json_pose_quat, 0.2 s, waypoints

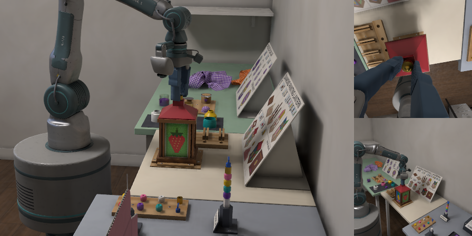R 203 -375 216, -1 -1 -100, -98 -19 1, 24. Base. Camera -904 -1454 637, 68 66 -30, 70 -71 1
{"arm": {"position": [0.203, -0.375, 0.216], "rotation": [0.005, 0.772, -0.636, 0.000], "gripper": 0.024}, "base": [0.000, 0.000, 0.000]}

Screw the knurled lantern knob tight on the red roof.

{"arm": {"position": [0.203, -0.372, 0.216], "rotation": [0.001, 0.698, -0.716, 0.002], "gripper": 0.016}}
